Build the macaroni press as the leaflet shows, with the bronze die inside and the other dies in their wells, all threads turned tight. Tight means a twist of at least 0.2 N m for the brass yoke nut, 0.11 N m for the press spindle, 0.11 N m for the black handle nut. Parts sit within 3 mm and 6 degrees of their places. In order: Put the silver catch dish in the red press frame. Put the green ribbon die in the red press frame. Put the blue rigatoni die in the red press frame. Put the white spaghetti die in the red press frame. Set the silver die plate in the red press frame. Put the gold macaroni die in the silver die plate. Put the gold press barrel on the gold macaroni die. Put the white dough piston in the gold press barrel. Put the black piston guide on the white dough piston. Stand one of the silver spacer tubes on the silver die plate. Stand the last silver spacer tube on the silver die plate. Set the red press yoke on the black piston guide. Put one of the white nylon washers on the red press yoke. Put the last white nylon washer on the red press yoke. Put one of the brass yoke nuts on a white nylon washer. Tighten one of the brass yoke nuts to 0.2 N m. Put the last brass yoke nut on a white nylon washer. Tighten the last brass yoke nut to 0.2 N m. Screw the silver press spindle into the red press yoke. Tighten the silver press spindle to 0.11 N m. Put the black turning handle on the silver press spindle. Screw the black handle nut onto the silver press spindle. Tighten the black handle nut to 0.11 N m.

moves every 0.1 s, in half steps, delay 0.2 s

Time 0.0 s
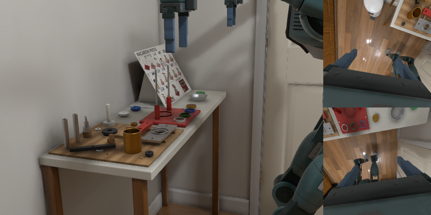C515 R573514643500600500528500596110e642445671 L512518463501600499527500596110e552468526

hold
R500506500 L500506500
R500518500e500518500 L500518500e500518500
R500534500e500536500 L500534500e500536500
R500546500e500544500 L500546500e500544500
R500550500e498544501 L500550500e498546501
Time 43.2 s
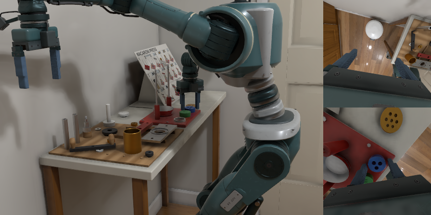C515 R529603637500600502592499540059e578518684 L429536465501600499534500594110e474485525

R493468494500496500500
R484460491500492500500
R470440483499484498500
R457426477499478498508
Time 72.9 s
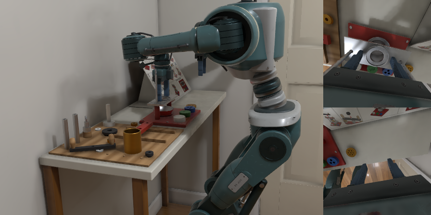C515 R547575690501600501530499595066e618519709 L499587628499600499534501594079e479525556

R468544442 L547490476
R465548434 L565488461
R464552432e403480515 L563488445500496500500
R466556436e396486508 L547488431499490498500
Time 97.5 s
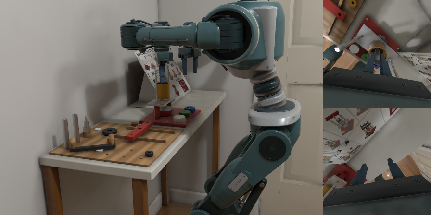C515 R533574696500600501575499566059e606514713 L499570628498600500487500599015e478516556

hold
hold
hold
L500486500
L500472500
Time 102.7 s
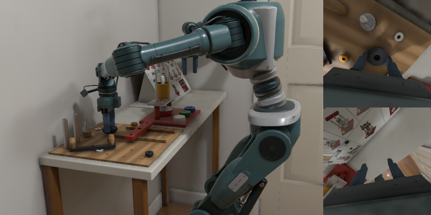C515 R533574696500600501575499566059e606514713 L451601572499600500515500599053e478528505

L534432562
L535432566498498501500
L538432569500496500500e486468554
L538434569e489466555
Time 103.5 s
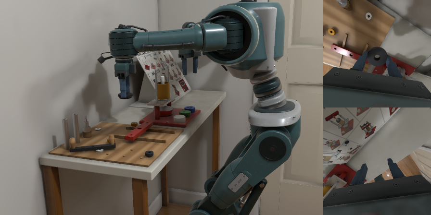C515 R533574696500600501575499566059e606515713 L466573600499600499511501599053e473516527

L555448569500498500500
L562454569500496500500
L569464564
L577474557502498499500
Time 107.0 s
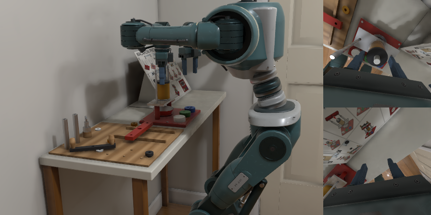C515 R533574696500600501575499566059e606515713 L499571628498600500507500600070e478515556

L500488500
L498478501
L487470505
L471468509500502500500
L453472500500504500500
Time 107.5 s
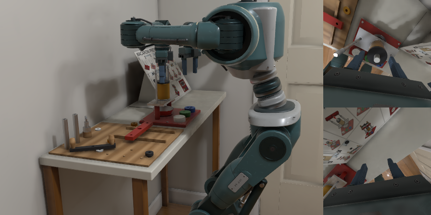C515 R533574696500600501575499566059e606515713 L499567628498600500507500600070e478513556

L436478488500504500468
L422486467500504500500
L419494447500506500500
L424498434500506500500
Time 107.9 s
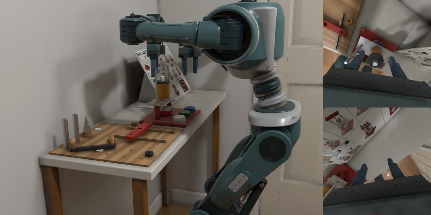C515 R533574696500600501575499566059e606515713 L487562626498600500509500600061e477511551

L429502428500506500500
L431506423500506500500
L434508420500506500500
L439510420498506501500
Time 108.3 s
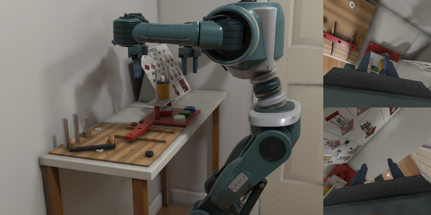C515 R533574696500600501575499566059e606515713 L470561612498600500514500599038e474512534

L440510420498506501500
L442512417500506500500
L442514417500506500500
L442514419498506501500
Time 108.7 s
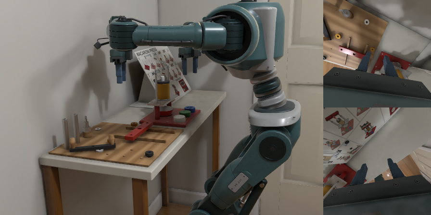C515 R533574696500600501575499566059e606515713 L457564593498600500519500598038e474514518

L440514420498506501500e512500451
L440516420500506500500e512502453
L442518419500506500500e514506457
L440520420500506500500
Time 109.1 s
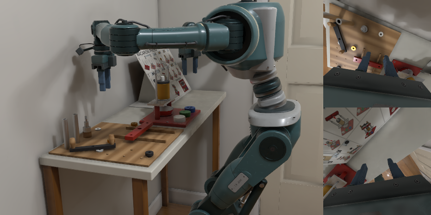C515 R533574696500600501575499566059e606515713 L443567575499600499524501597038e477515506

L440522424500506500500
L445524431498504501500
L453526443498504501500
L466524461
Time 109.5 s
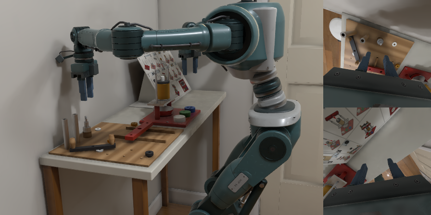C515 R533574696500600501575499566059e606515713 L431572557500600500528500596038e479517500

L480520482500502500500
L491512493
hold
hold
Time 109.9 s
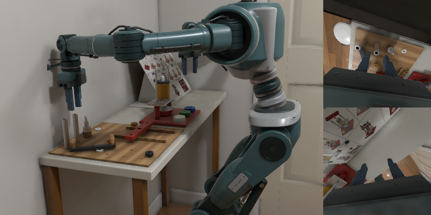C515 R533574696500600501575499566059e606515713 L424576550500600499530501595038e479519499

hold
hold
L503510501
L503524501
L500542500
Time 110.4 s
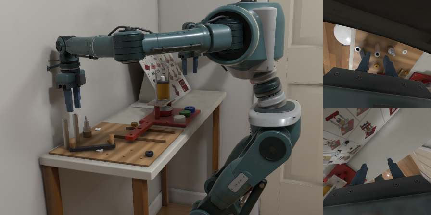C515 R533574696500600501575499566059e606515713 L424577550500600499530501595038e480519499

L500554500
L500546500
L500532500500502500462
L500516500
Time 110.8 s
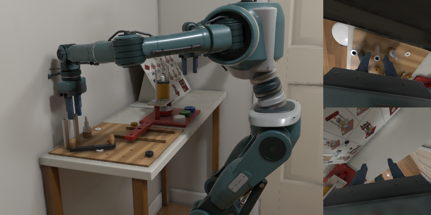C515 R533574696500600501575499566059e606515713 L425586550500600499530501595038e479523500

L500506500
hold
hold
hold
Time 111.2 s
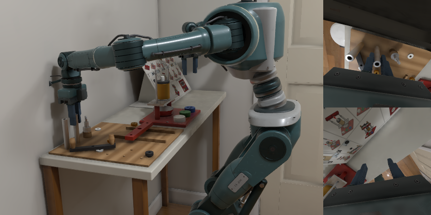C515 R533574696500600501575499566059e606515713 L424590550500600499531501595018e479524500

L500488500
L500474500
L500464500
L505460502
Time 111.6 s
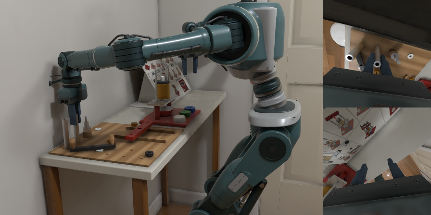C515 R533574696500600501575499566059e606515713 L424588550500600499531501595017e480523500

L516458513
L529456528
L546452543
L559446555
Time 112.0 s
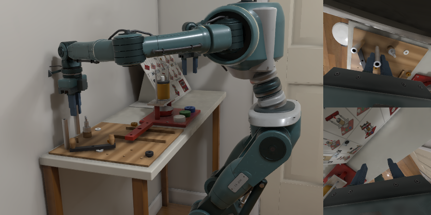C515 R533574696500600501575499566059e606515713 L427579552500600499531501595017e480520499

Re498500501 L564446564500500500500e494472513
L563450566
L564452568
L564452570
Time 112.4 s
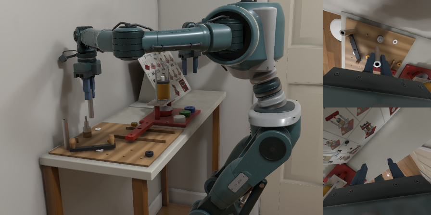C515 R533574696500600501575499566059e606515713 L440567565499600499531501595017e479514501

L565454572
L563454573
L563458573
L562458575
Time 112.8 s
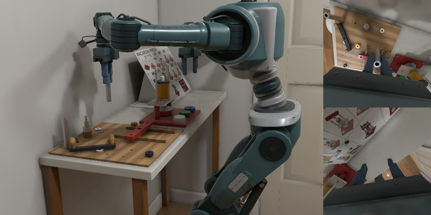C515 R533574696500600501575499566059e606515713 L452558578499600499530501595017e477511508

L562460575
L563460577
L562462575e502468576
L560464576e507468576
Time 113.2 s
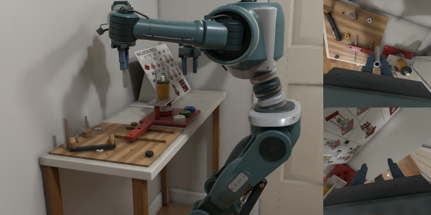C515 R533574696500600501575499566059e606515713 L468548597499600499530501595017e474505526

L561466578e511474577
L563466579e517474581
L563470577
L563472579
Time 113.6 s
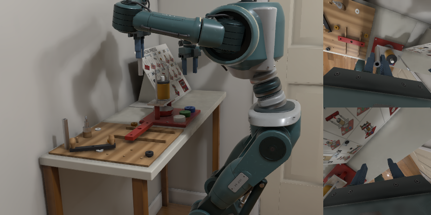C515 R533574696500600501575499566059e606515713 L481540615499600499530501595017e477498544

L564474581
L563478579
L559484572
L551494562
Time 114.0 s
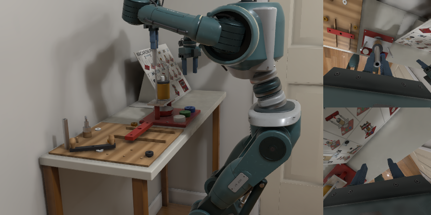C515 R533574696500600501575499566059e606515713 L495534632499600499530501595017e485493563

L533504543
L517510522
L505508507
L501504502
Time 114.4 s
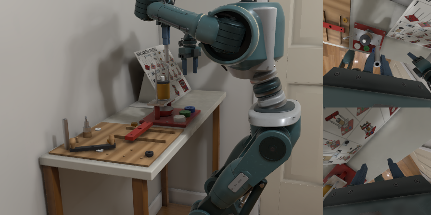C515 R533574696500600501575499566059e606515713 L505533644498600499530501595017e491493573

L500500500499500498500
hold
hold
hold
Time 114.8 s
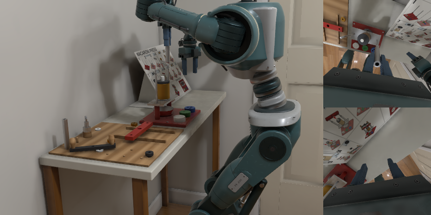C515 R533574696500600501575499566059e606515713 L505534645499600499530501595017e491493573

L500502500
L500506500
L500512500
L499514498
L500516500
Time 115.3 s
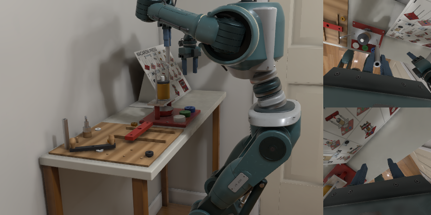C515 R533574696500600501575499566059e606515713 L505535645499600499530501595017e491494573

L500514500
L502508499
hold
L500500500
